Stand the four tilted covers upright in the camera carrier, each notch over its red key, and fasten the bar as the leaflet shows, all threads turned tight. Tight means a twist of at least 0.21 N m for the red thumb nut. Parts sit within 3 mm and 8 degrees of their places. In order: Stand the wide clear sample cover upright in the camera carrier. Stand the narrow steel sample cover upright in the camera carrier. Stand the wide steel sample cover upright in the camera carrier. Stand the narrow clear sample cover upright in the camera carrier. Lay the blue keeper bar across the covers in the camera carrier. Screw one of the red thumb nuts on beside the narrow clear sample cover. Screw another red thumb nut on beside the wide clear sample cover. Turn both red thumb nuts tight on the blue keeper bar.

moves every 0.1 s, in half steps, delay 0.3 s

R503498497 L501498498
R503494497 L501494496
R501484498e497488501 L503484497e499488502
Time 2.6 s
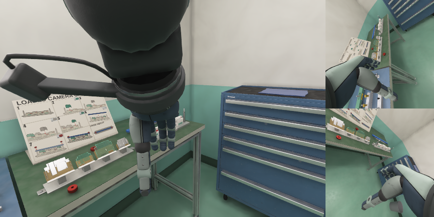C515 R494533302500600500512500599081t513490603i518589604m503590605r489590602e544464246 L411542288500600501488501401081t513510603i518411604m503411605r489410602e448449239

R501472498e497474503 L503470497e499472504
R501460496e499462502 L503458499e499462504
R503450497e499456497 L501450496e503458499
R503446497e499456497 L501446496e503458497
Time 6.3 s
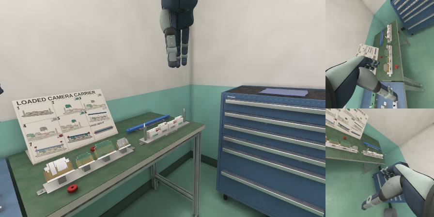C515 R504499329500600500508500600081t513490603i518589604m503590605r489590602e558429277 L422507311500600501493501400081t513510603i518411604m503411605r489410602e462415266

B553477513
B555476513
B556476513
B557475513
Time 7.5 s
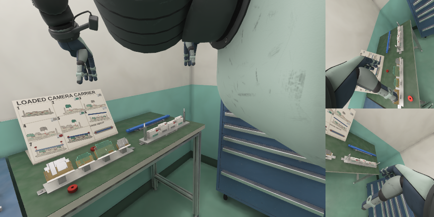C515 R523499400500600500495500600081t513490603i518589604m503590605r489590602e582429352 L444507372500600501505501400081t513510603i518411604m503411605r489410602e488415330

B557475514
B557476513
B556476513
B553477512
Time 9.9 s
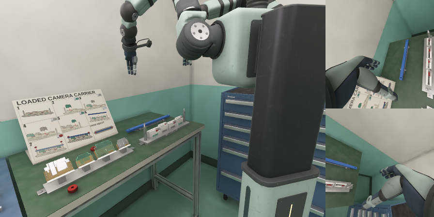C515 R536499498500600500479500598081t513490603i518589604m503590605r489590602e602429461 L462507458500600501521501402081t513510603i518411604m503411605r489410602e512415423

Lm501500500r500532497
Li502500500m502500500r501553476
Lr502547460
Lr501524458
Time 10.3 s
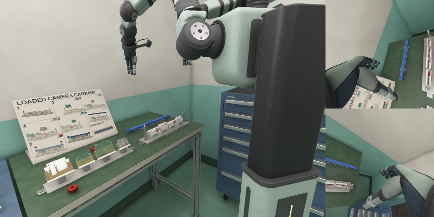C515 R535499498500600500479500598081t513490603i518589604m503590605r489590602e602429461 L462507458500600501521501402081t513510603i518411604m503411605r489411602e513415423

Lr501505475
Lr501499491
Lr500499497
hold
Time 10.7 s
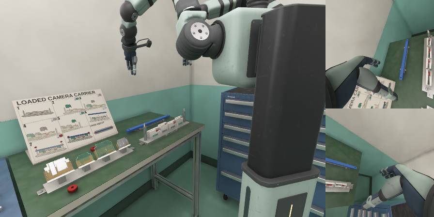C515 R535499498500600500479500598081t513490603i518589604m503590605r489590602e602429461 L462507458500600501521501402081t513510603i520411604m505411605r491467566e512415423

Ri501500500r500493501 Lr500500499
Rm501500500r500468497
Ri502500500m502500500r501447475
Rr502454458
Rr502477461
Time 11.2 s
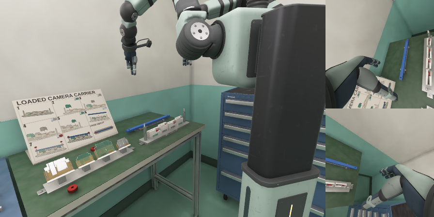C515 R535499498500600500479500598081t513490603i518589604m503590605r489589602e602429461 L462507458500600501521501402081t513511603i520411604m505411605r491466556e513415423

Rr501495479
Rr501499493
Rr500500495
R513508500t500503501i500494501m500497500 L497508491498498499500t500497501i500506501m500503500
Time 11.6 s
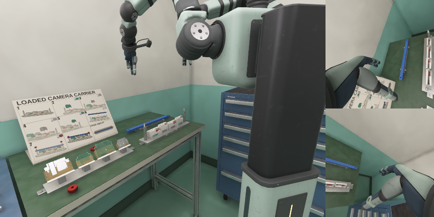C515 R535499498500600500479500598081t513490603i520589604m505590605r491534565e602429461 L462507458500600501521501402081t513511603i520411604m505411605r492466556e513415423

R529524501t500507501i500490501m500493500 L486526478492492499500t500493501i500510501m500507500
R549540504t500510501i500488501m500490500 L474548466486486497500t500490501i500512501m500510500
R568556506t500511500i500489500m500489500 L464566456483480494500t500489500i500511500m500511500
R576566507t500510500i500490500m500489500 L458576450479478493500t500490500i500510500m500511500
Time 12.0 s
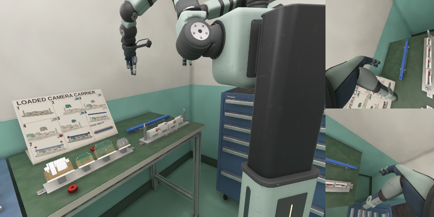C515 R536499498500600500479500598081t513489603i520589604m505590605r492533557e602429462 L462507458500600501522501402081t513511603i520411604m505411605r492466556e512415424

R578568507t500511500i500496500m500489500 L455578445477478492500t500489500i500510500m500511500
R578568507t500506500i500496500m500495500 L456580443479478493500t500489500i500511500m500511500
R580568506t500501500i500500499m500499500 L456580443479478493500t500488500i500511500m500511500
R580568506t500508500i500495500m500497500r500500499e553538537 L453580444480478491500t500489500i500511500m500511500
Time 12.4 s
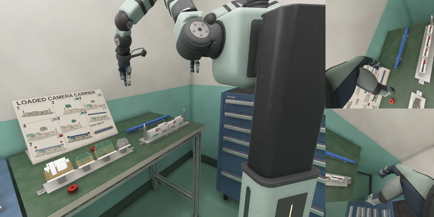C515 R549511500500600500479500598059t513502604i520573606m505576605r492534556e612432468 L454522448505599488535487407059t513498604i520427605m505424605r492466556e502421429

R580568508t500501500i500499500m500498500r500501500 L455578445480478489500t500490500i500506500m500511500
R580570508t500506500i500497500m500497500r500500499 L455578445480476489500t500492500i500505500m500505500
R578570507t500498500i500501500m500499500r500500501 L453580444481476487500t500497500m500504500
R578568507 L453580444481478487500t500501500m500501500
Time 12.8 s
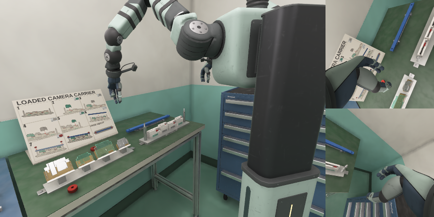C515 R566526502500600500479500598049t513509605i520569605m505571605r492534555e623438476 L444540435515595474548470418033t513484605i520441606m505437605r492466556e486433433

R578568507 L454578442484478486500t500494499i500504499m500505499r500500499
R570560507t500499500 L460570449485480489500t500499500i500500499m500501500r500501500
R558548505 L469556460488484492500t500496499i500501499m500502499r500500499
R539532503e545534505 L481536475494490494500t500501500i500498500m500499500r500500501
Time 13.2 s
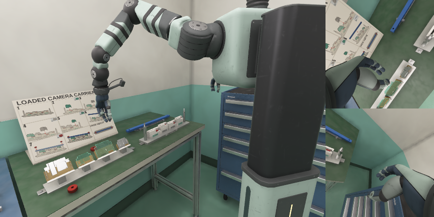C515 R583542504500600500479500598045t513511605i520568605m505568605r492534556e635447482 L434558423531588464557453433021t513478605i520445606m505444605r492466556e471449432

Re522522503 L494514487
R504502499
hold
hold
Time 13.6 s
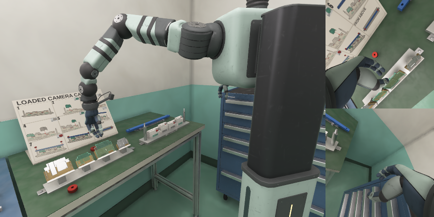C515 R595553505500600500479500598046t513510605i520569605m505568605r492534556e647456484 L427570414542582461560443445016t513475604i520447605m505446605r492466555e462462426

Lr500500499
hold
R503498497 L503496499
R505496497 L504496499
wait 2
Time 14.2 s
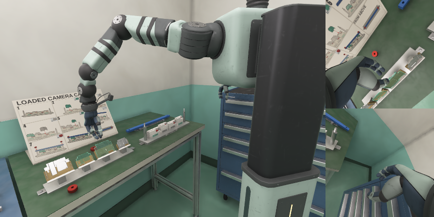C515 R595553505500600500479500598046t513510605i520569605m505568605r492534556e647457484 L427571414542582461560443445018t513476604i520446605m505446605r492466555e462462426

hold
R501500498 L504504495
L506510489
L507516485
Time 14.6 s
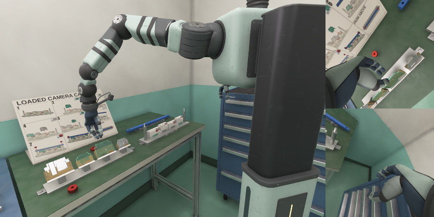C515 R595553505500600500479500598046t513510605i520569605m505568605r492534556e648457484 L427570414542582461560443444018t513476604i520446605m505446605r492466555e462462426

L510520484502498501500
L511520487
L510518489
L510514491
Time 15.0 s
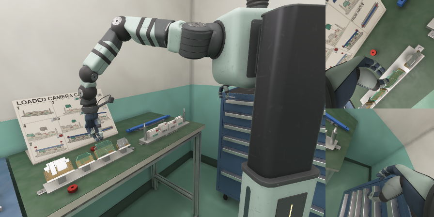C515 R595553505500600500479500598046t513510605i520569605m505568605r492534556e648457484 L428573412542582462561443444018t513476604i520446605m505446605r492466555e461463425

L509510492
hold
hold
hold
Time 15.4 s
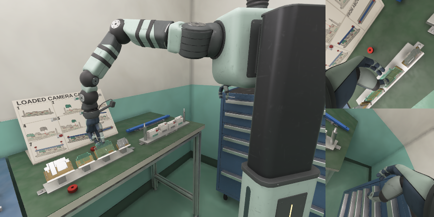C515 R595553505500600500479500598046t513510605i520569605m505568605r492534556e648457484 L430577410542582462561443445018t513476604i520446605m505446605r492466555e460466424

Lt500497500i500502500m500503500
Lt500496500i500503500m500504500
Lt500496500i500504500m500504500
Lt500496500i500504500m500504500
Lt500496500i500504500m500504500
Lt500496500i500504500m500504500
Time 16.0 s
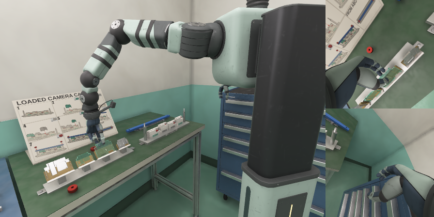C515 R595553505500600500479500598046t513510605i520569605m505568605r492534556e648457484 L430578410542582462561443445013t513474604i520448605m505448605r492466555e460467424

Lt500496500i500504500m500505500
Lt500496500i500504500m500505500
Lt500501500i500504500m501500500
Li500505500m500499500
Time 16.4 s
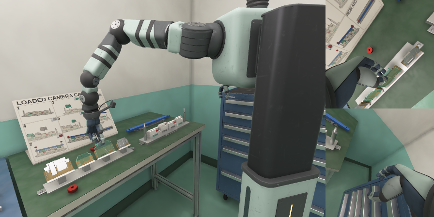C515 R595553505500600500479500598046t513510605i520569605m505568605r492534556e648457484 L430578410542582462561443445004t513469604i520452605m505453605r492466555e460467424

Lt500494498i499501499m500503498
Lt500491498r500500498
hold
Lt501493498i500502499r500500497
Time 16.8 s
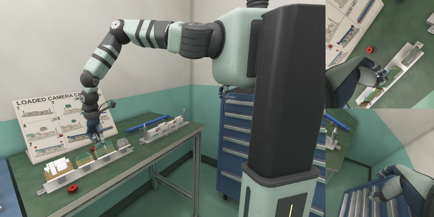C515 R595553505500600500479500598046t513510605i520569605m505568605r492534556e648457484 L430578410542582462561443445003t513471605i520456606m506454605r492466555e460467424

Lt501494498
Lm499504499r500500498
hold
L503492499t500495498r500499498
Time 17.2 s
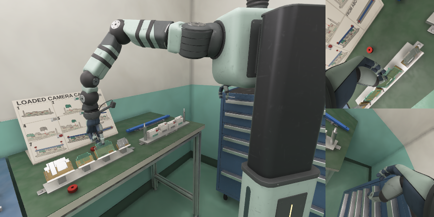C515 R595553505500600500479500598046t513510605i520569605m505568605r492534556e648457484 L430578410542582462561443445001t513468604i520454605m506454605r492466553e460467424

L500482500501500503500
L502466501
L509448499502502501500
L521442505503502503500
L535448522506500506500
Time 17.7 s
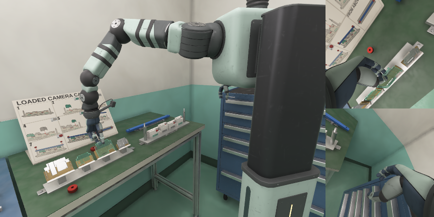C515 R595553505500600500479500598046t513510605i520569605m505568605r492534556e648457484 L430576410542583463561444444001t513468604i520454605m505455605r492465550e460465424

L547460548511500512500
L557474570514500515500
L564482580516500516500e554466548
L566486586517500518500
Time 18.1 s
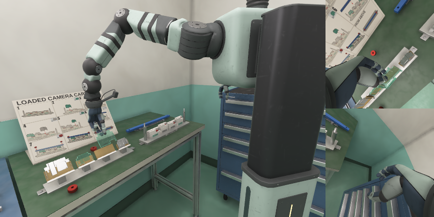C515 R595553505500600500479500598046t513510605i520569605m505568605r492534556e648457484 L433566413539585465562447442001t513468604i520454605m505455605r492465550e465455428

L564486585517500518500
L564486585517500518500
L564486585517500518500
L565486583517500518500
